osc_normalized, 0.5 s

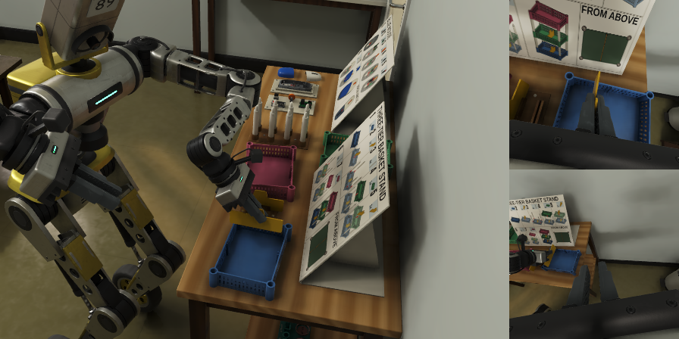R 456 -367 406, 64 43 -64, 56 -83 0, 15. L 535 4 113, 62 17 -77, 25 -97 -1, 2. Base. Camera 909 -804 920, -35 72 -60, 88 47 4

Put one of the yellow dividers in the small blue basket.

[0.000, 0.000, 0.000, 0.000, 0.000, 0.000, 0.73, 0.082, -0.174, -0.112, -0.001, -0.004, -0.012, 1.00, 0.000, 0.000, 0.000]
